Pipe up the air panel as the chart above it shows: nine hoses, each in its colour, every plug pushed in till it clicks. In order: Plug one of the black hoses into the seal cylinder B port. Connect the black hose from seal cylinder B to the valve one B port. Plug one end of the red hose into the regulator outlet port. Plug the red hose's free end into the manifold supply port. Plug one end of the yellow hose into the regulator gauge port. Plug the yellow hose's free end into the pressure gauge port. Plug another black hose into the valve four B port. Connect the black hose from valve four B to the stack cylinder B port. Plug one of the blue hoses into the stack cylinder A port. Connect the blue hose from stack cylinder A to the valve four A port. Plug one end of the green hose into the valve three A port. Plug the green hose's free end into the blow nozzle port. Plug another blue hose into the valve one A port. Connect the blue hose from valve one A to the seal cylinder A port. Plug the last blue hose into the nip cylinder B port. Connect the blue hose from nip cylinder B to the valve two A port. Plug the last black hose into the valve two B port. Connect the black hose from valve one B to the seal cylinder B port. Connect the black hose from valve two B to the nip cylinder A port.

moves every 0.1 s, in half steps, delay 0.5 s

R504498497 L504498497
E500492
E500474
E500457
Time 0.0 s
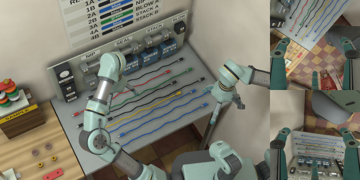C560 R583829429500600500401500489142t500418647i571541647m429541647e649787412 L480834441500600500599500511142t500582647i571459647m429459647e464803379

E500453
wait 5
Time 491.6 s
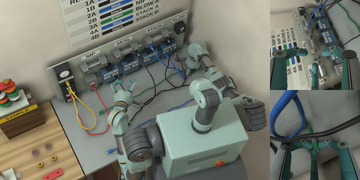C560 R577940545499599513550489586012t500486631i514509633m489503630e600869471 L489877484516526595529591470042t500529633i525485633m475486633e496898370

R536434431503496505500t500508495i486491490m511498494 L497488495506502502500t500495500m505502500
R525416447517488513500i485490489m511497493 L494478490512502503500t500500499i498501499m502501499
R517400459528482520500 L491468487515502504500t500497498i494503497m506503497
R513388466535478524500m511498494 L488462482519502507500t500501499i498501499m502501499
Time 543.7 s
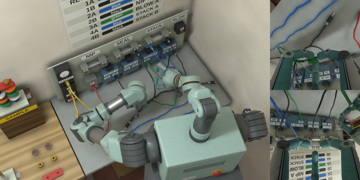C560 R526875494442556559419454465029t500478632i519511632m481511632e605888434 L504907474506596528410517460013t500515630i512496631m485494630e444862417

R527488471473502547500 L527446537515530497500
R527488469473500547500e537512443 L527448537515530499500
R527488469476500546500e534510440 L527448537515530499500
R527488469476500546500 L527448535513530499500
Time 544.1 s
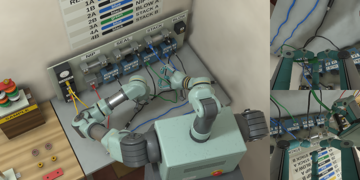C560 R530873490430548553433430474029t500478632i519511632m481511632e612891427 L508899480511593534405520478013t500515630i512496631m485494630e445860421

R525488471476502546500 L524452532513528499500
R525488471476502546500 L522456529511526498500
R525488471476502546500 L518466522511520498500
R525488471476502546500e520504437 L513472517506514499500
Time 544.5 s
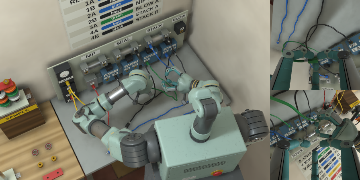C560 R534871485419536547453413486029t500478632i519511632m481511632e619893419 L513890486518590539402522496013t500515630i512496631m485494630e446857424

R522488472476502544500 L507482508504508499500
R520490474479502538500
R517492479483502529500 L500496498
R512494484489500522500
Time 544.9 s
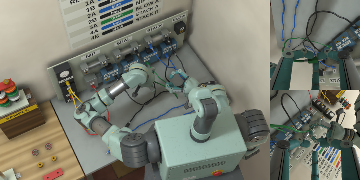C560 R538869480413520544477403500029t500478632i519511632m481511632e625895408 L517883492525588541403522513013t500515630i512496631m485494630e448855428

R506496491493500513500
hold
hold
hold
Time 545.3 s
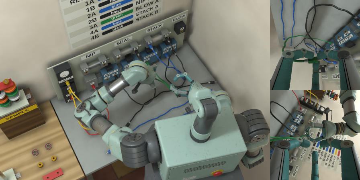C560 R541867476410505543500401513029t500478632i519511632m481511632e628895398 L518881494528587542404522518013t500515630i512496631m485494630e449853430

hold
hold
R499496496 L499498496
hold
